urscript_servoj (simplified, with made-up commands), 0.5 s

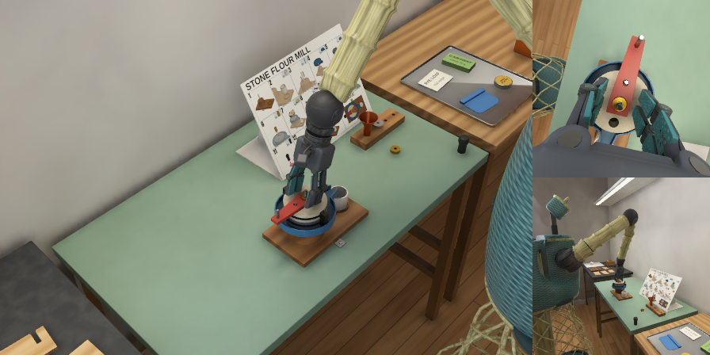R joints 128 17 33 119 114 22 -3, 633 -7 158, 8 27 -96, 96 -28 0, 52. Torso joints 735. Base. Camera 116 1023 1299, 38 -62 -69, -87 -49 -3
servoj([2.2273, 0.3007, 0.5736, 2.0764, 1.9822, 0.3892, -0.0566])
rq_move(136)
set_torso([0.735])
set_base([0.000, 0.000, 0.0000])

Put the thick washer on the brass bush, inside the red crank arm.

servoj([2.3017, 0.2941, 0.5521, 2.1070, 2.0053, 0.4065, 0.0343])
set_base([0.000, 0.000, 0.0004])
